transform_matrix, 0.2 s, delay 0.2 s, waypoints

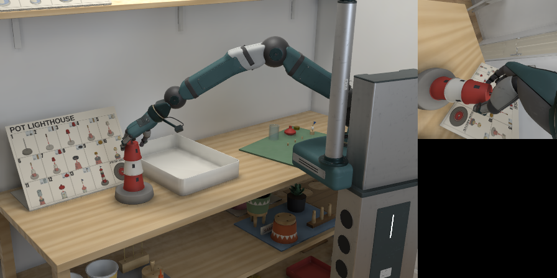R 403 672 196, 55 11 -83, -18 98 1, 38, tips 14 10 125, 15 82 126, 7 43 70. Base. Camera -1275 1140 833, 86 -39 -33, -41 -91 0
matrix: -0.814 -0.184 0.551 0.403 -0.148 0.983 0.110 0.672 -0.562 0.008 -0.827 0.196; gripper: 0.038; thumb: 0.014 0.010 0.125; index: 0.015 0.082 0.126; middle: 0.007 0.043 0.070
base: 0.000 0.000 0.000

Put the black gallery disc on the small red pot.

matrix: -0.813 -0.183 0.553 0.403 -0.147 0.983 0.109 0.672 -0.564 0.008 -0.826 0.197; thumb: 0.015 0.011 0.125; index: 0.015 0.083 0.126; middle: 0.007 0.043 0.072
